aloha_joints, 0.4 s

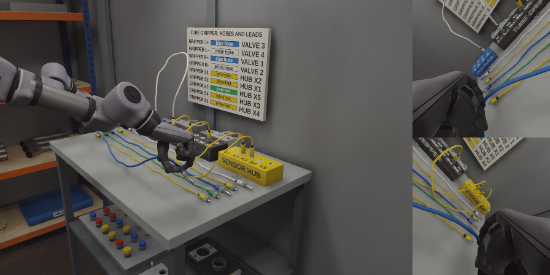R joints -29 -4 92 -47 -29 35, 295 -306 966, 4 -31 -95, 99 -14 9, 2, tips 14 34 108, 22 56 110, 5 45 63, -12 43 56, -28 40 51. L joints -30 -4 93 -48 -29 36, 290 305 966, 3 32 -95, -98 -15 -8, 2, tips 14 -33 108, 22 -56 110, 5 -45 63, -12 -43 56, -28 -40 51. Torso joints 766. Base. Camera -143 -914 1309, 61 72 -32, 77 -64 1
[-0.516, -0.073, 1.619, -0.843, -0.512, 0.629, 0.02, 0.014, -0.033, 0.108, 0.022, -0.056, 0.110, 0.005, -0.045, 0.063, -0.012, -0.043, 0.056, -0.028, -0.040, 0.051, -0.505, -0.066, 1.612, -0.824, -0.504, 0.607, 0.02, 0.014, 0.034, 0.108, 0.022, 0.056, 0.110, 0.005, 0.045, 0.063, -0.012, 0.043, 0.056, -0.028, 0.040, 0.051, 0.766, 0.000, 0.000, 0.000]

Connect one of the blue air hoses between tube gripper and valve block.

[-0.544, 0.011, 1.922, -0.102, -0.717, 0.110, 0.00, 0.017, -0.045, 0.103, 0.021, -0.044, 0.102, 0.005, -0.045, 0.063, -0.012, -0.043, 0.056, -0.027, -0.040, 0.051, -0.534, 0.022, 1.921, -0.078, -0.725, 0.087, 0.00, 0.017, 0.047, 0.102, 0.021, 0.043, 0.101, 0.005, 0.045, 0.063, -0.012, 0.043, 0.056, -0.028, 0.040, 0.051, 0.766, 0.000, 0.000, 0.000]
